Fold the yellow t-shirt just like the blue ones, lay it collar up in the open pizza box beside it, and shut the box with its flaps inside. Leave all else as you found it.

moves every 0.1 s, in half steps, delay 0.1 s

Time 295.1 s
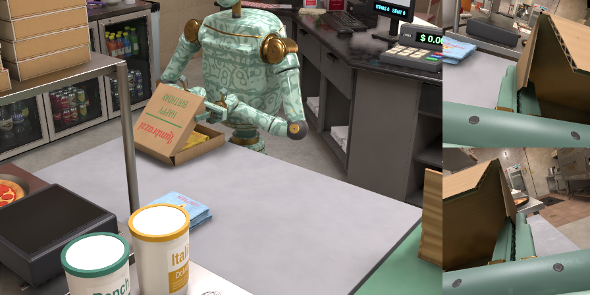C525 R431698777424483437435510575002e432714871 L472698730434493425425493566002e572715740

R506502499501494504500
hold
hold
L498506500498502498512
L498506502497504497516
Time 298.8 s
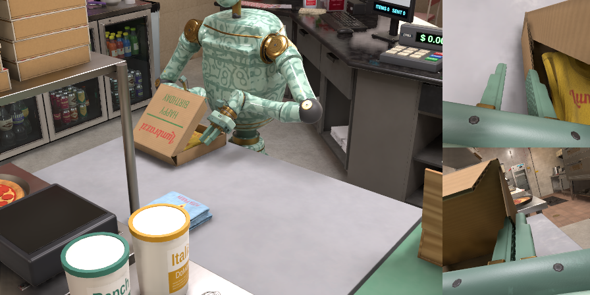C525 R432698777426482435433508574002e430713872 L479720722432561459449502586026e581682710

L498498472505534487500
L496498472505534487505
L496498474503536487500
L497496476503536487505
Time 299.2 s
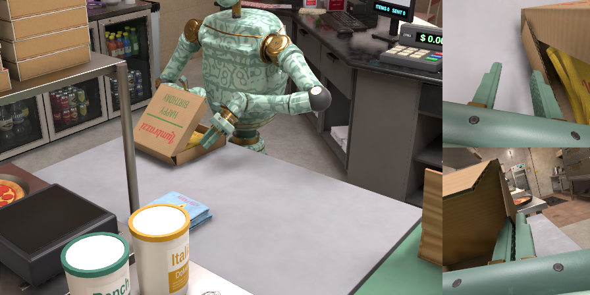C525 R432698777426482435433508574002e430713872 L479720716430568478473503596037e586670707

L495498479503534487500
L493496479503534487505
L491498479503536487500
L490496482503536487506
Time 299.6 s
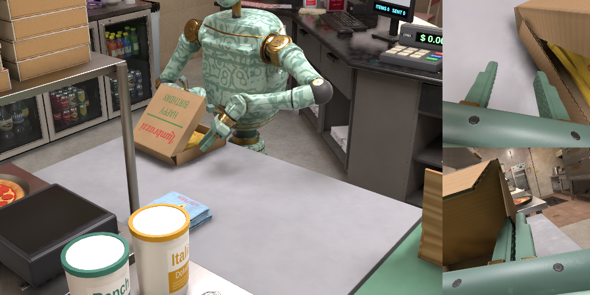C525 R432698777426482435433508574002e431713872 L477720711434575497499502600047e584664705

L486496483503534487500
L484496485503534487505
L483496487501536487500e458490487
L483496489501536487505e454490488
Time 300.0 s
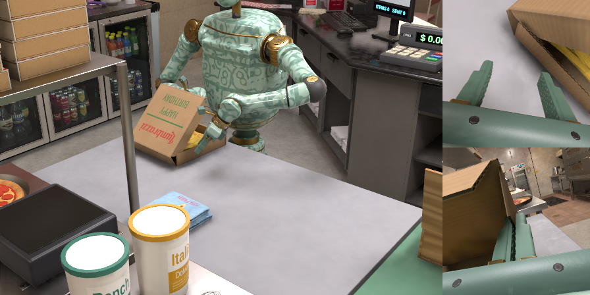C525 R432698777426482435433508574002e431713872 L474719707443581514524500597058e577661702

L481496490503534487500
L479496490503534487500
L480498492503534487500
L480498494503534487505
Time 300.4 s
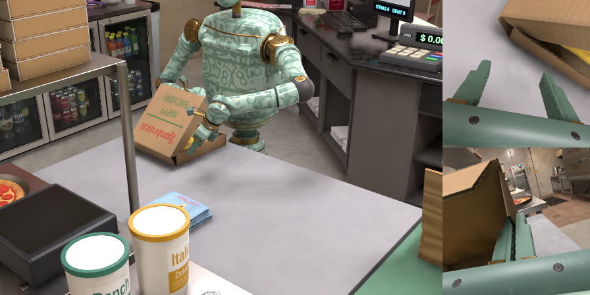C525 R432698777426482435433508574002e431713872 L470719705456585529548495588063e565661700

L479500497503534487500
L475502497501534487500
L473506498501534487500
L469510499503534487503
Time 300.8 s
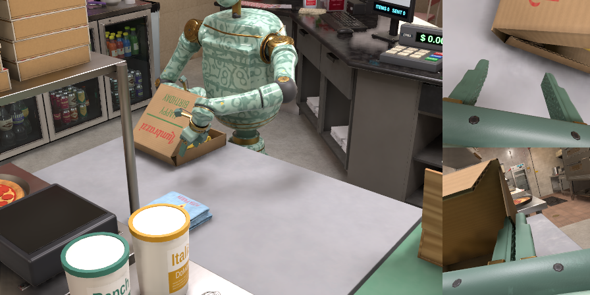C525 R432698777426482435433508574002e431713872 L465719704474588540568488573068e548661701

L466512502503534487500
L464512504501532487500
L464514506500530490500
L468512505500526492500
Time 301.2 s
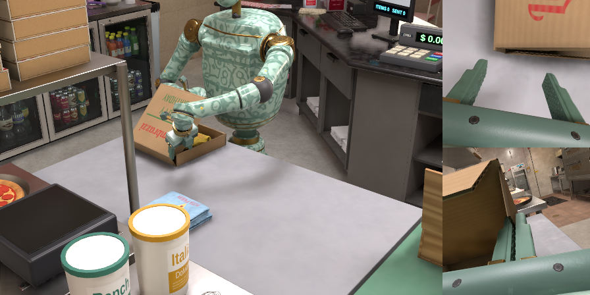C525 R432698777426482435433508574002e431713872 L457722704492589546582479554071e527663707

L479510505501518494500
L486506503499510496500
L494504501499504496500
hold
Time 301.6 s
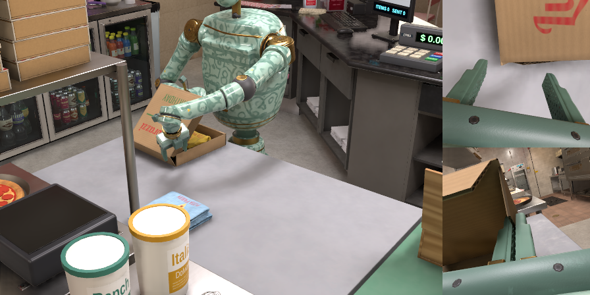C525 R432698777426482435433508574002e431713872 L453724705500588547586476545071e516663713

hold
hold
L498504509
L496510519
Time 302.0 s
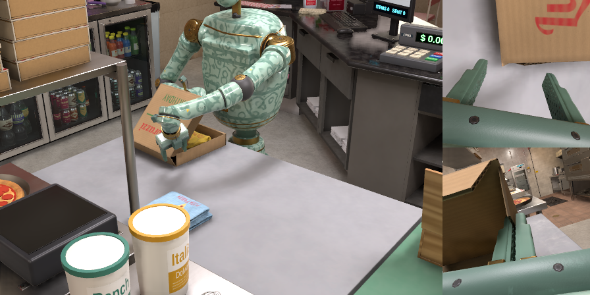C525 R432698777426482435433508574002e431713872 L453724705500589547586476546071e516663713

L495514524
L497514521
L497514515
L500514508
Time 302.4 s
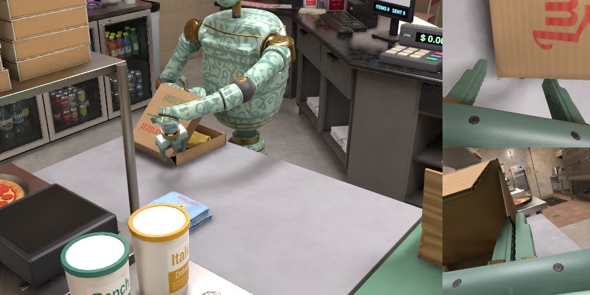C525 R431698777426483435433508574002e431713872 L452728710500589546586476546071e517665713

L501512504
L500510502
L498508500
L500506500
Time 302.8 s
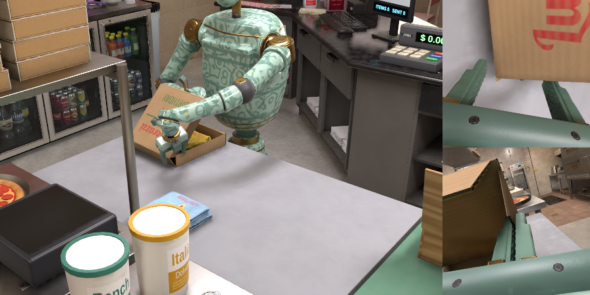C525 R431698777426483435433508574002e431713871 L452729710501588547586475546072e516666714

L500506502
hold
hold
L502506502498500502496
R500494498498498500500 L503506503498500502492
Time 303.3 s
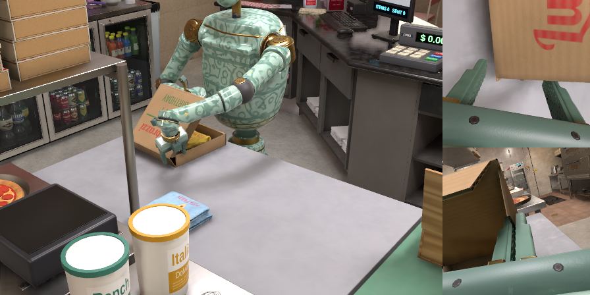C525 R431698777426483435433508574002e431713871 L452729710500588547586475545069e517666714

R500492498 L505508503
R500490498500498498500 L504508501498500500495
R502488500499498496500 L505508503
R504488501501498496500 L505508503498500500495
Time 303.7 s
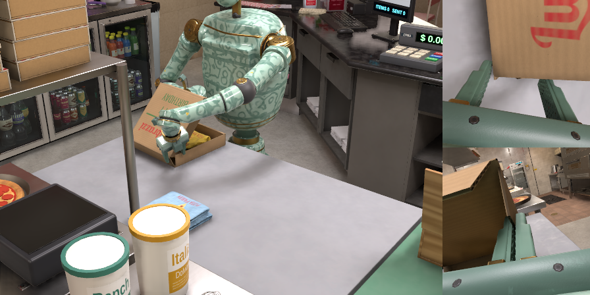C525 R431697777426485435433507574002e431713871 L453729710501588547586475545059e518666713

R505488503501498496500 L505508505
R505490503501498496500 L505508503498500502495
R505490503499498496500 L505506503
R505490503499498496500 L505508503498500500494
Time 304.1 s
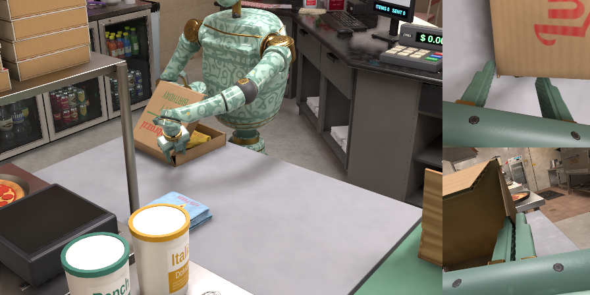C525 R432695777425489434434507574002e431714871 L454729711500588547586475545052e520666712

R505492503499498496500 L505506503
R504496501 L505508503
hold
hold
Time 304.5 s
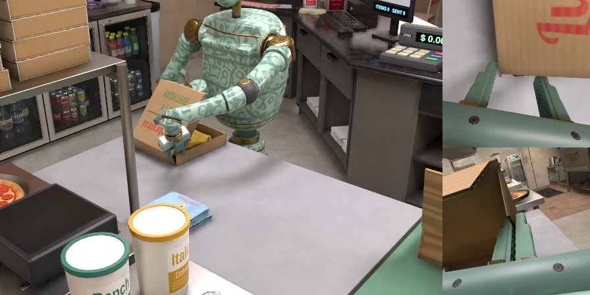C525 R432694778425490434434507575002e432714871 L455729711501588547586475545047e520666711

hold
R502498500500496498500 L505506503498498500495
R500496500 L507506505498498500492
R500494498502494500500
R499494494504494499500 L503508505498500500494
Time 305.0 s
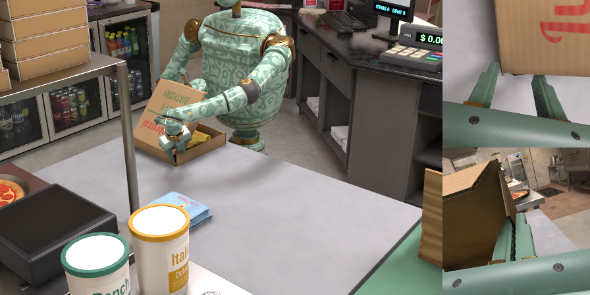C525 R432693778426491433433507574002e431713872 L455729711500588547585476546041e522666710

R497494495503496497500 L505508505
R499496494503496497500
L503508505
R501500496
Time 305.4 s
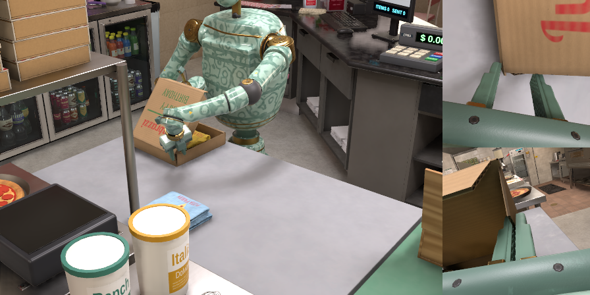C525 R432692778427493432431505573002e430713871 L456729712500589546585476546038e523666710

hold
hold
Re479488488
Re455470471
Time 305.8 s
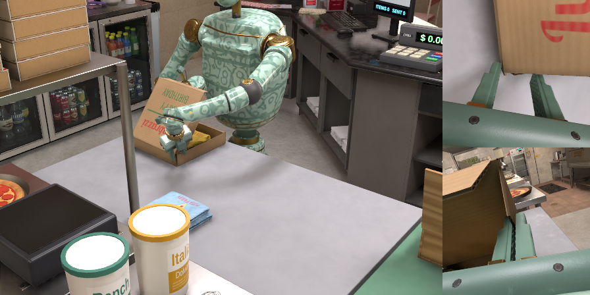C525 R432692778427493432431505573002e428712871 L456729712500589546585476546038e523666710

Re442458462
Re441454458
R499502496e447452456
Re453452455
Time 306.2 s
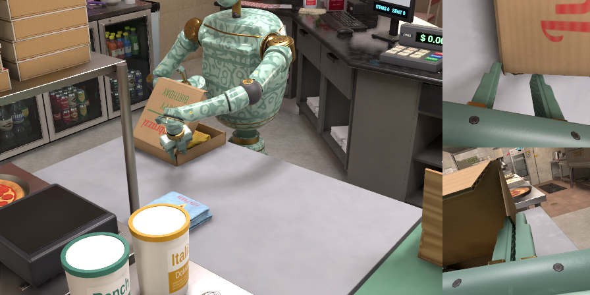C525 R432692778427494432431505573002e417703862 L456729712500589546585476546038e523666710

R499500496e459452454
Re463454455
Re470454456
R502500498498500500500e479462462
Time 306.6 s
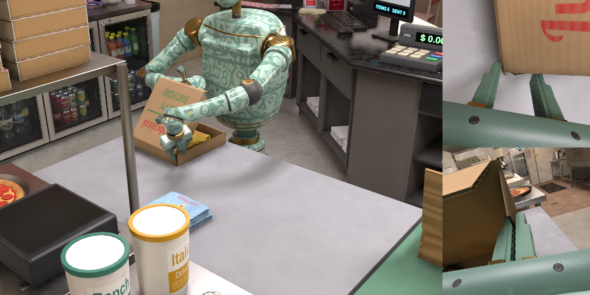C525 R432692778427494431431505572002e410694853 L456729712500589546585476546038e523666710

R503502497496502499500e496486474
R506506499492504500500e507506486
R507510503490504502500
R509512504493500506500
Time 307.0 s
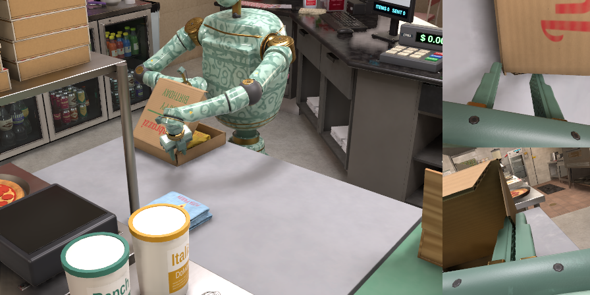C525 R432693778425492434433508574002e411694850 L456729712500589546585476546038e523666710

R510514506494498508500e506512507
R510516506494496510500e505510511
R508516506496494509500e503504512
R507512505498494509500
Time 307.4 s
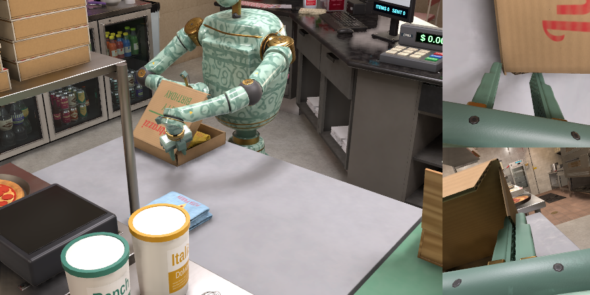C525 R434696780426484434433508574002e412697852 L456729712500589546586476546037e523666710

R509508502
hold
hold
R508504498
Re493482497 L501510504e499500504
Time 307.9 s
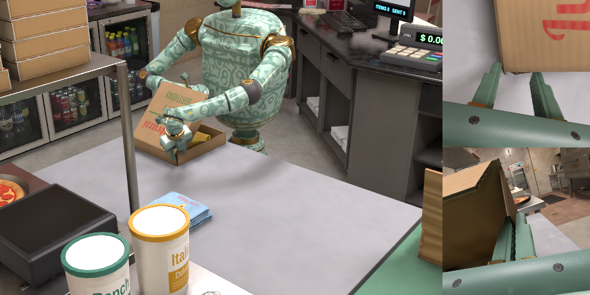C525 R434697780426484435433509574002e413698853 L456729712500589547586476546037e523666710

R507504496e496474501 Le496494511
Re500466500 Le492492518
Re502460502 Le489490523
Re502458502 Le487486525
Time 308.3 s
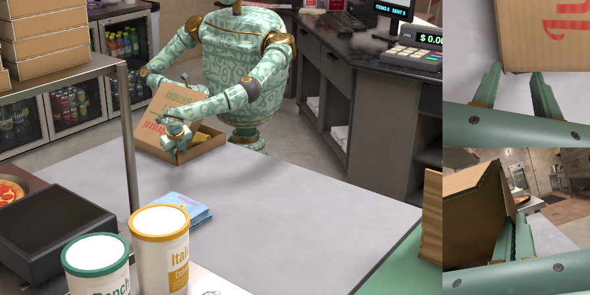C525 R434697780426484435433509574002e414693854 L456729712500589546586476546037e521664713

R507502496e502460500 L503508503e485486526
Re502464500 Le485488526
Re500470498 Le488490521
R506502499 L501506504
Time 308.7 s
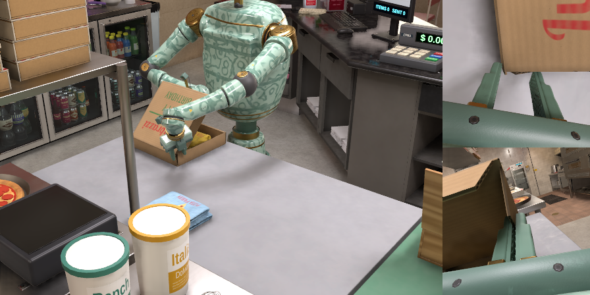C525 R434697780426484435433509574002e416687855 L456729712500589546586476546037e518660718

hold
hold
hold
R508504498506492507505
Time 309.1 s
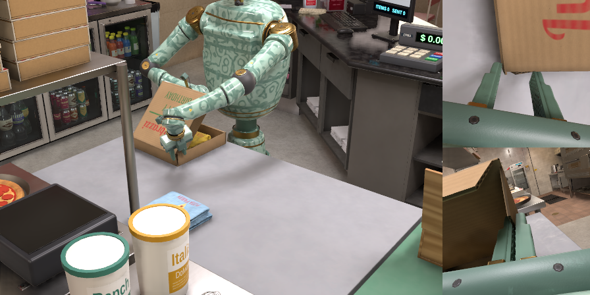C525 R434697780426484435433510574002e416687855 L456729712500589546586476546037e518660718

R510508500509492504500
R511514504511490504500e496492511
R513520505511490502500e497496515
R513522505511490502500e497498513
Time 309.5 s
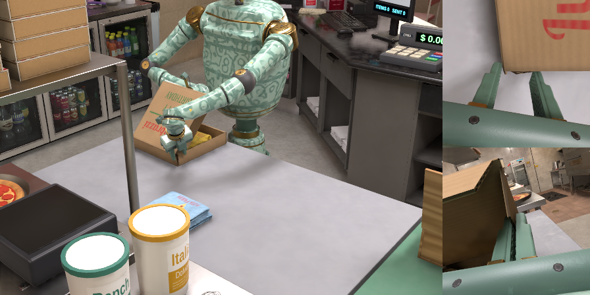C525 R434698781427487433432508573002e416687857 L456729712500589546585476546037e517660719

R512522506511490504500e496498509
R506514501507494503505 L499508504
hold
hold
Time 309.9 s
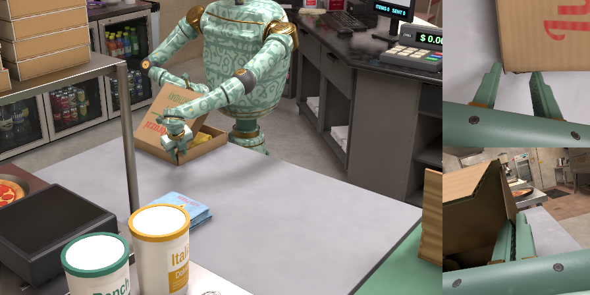C525 R436700782429488431430504571002e416687858 L456729712500589546585476546036e518660719

hold
hold
hold
R503508495506500499515
R503510495510502500519
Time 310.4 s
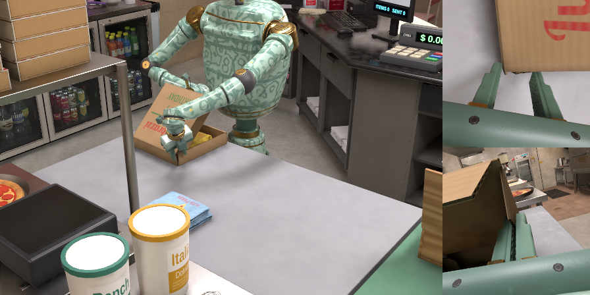C525 R436700782429489430430504571005e417688858 L456729712500589546586476546036e518660719

R502510500512500497500
R506516507514498491500
R506524509521498485500
R506530507525498482496
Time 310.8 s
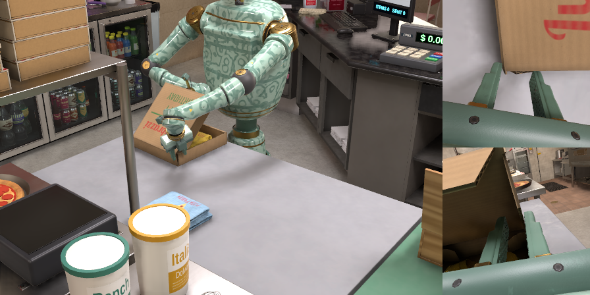C525 R437703783429499430430500571021e417688860 L456729712500588547586476546036e518660719

R503534505526496480500
R502536502526498478495
R500534500526498480500
R500534500526498480500
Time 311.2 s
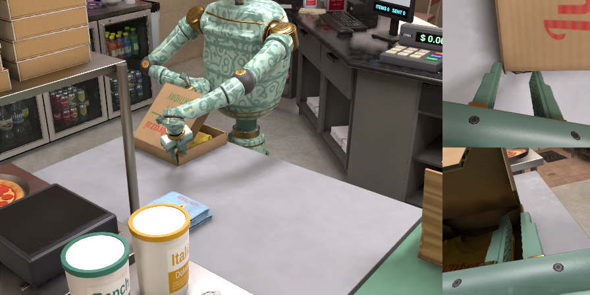C525 R438710783432523431428497570013e416687862 L456729712500588547586476546036e518660719

R498532500526498480500
R498528500523500483500e491488496
R498518500516500488500
R498510498510500492500
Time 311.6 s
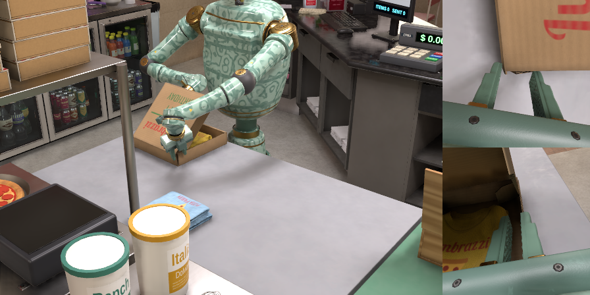C525 R438717784437543435427495568013e414685861 L456729712500588547586476546036e517660719

hold
hold
hold
hold
hold
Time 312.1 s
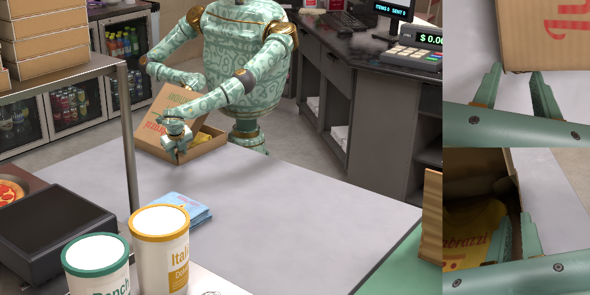C525 R438718783438547437427494568013e414684861 L456729712500588547586476546036e517660719

hold
R498500498
hold
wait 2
R491502506
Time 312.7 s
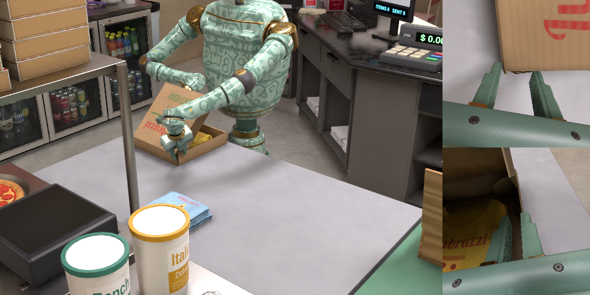C525 R438718783438547437427494568013e414684861 L456729712500588547586476546036e517660719

R480502513502498500503
R464502522504494499500
R450500532503488497507
R445498537507480496500e450406560
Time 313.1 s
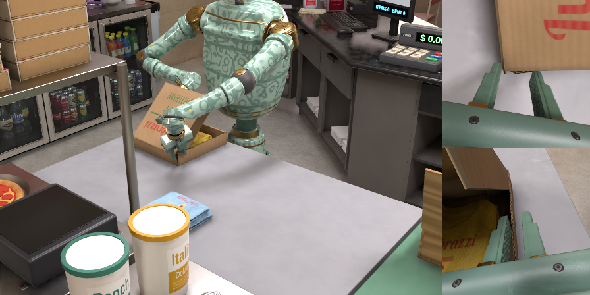C525 R431718788441548435424494564023e408676868 L456729712500588547586476546036e517660719

R447494537511474495508e454392568
R456480532513470495500
R467466526513468495507
R478458519513468495500
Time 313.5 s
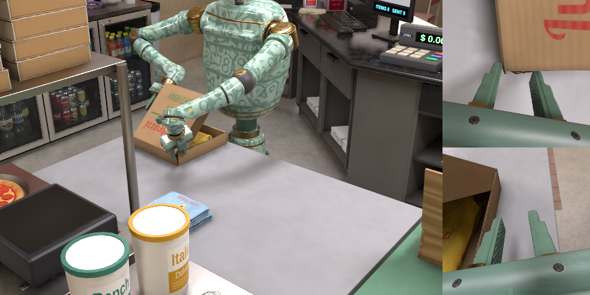C525 R421714794457555429412491546038e401654884 L456729712500588547586476546036e517660719

R487458513513468493505
R494458508513468493500
R498460502513466493505
R506460499513466495500
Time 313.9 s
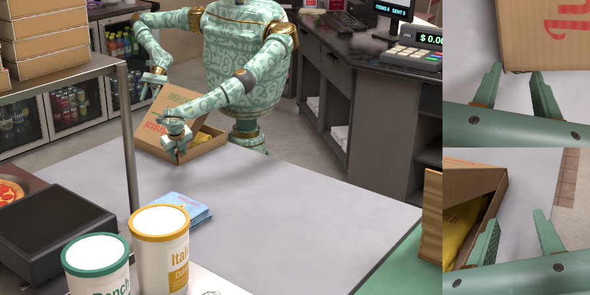C525 R419705796478564426403492523048e404641897 L456729712500588547586476546036e517660719

R509458496511468495505e512474528
R513456493511468495500e508480519
R513458493513468495504e504482507
R514460491513466495500e497478497
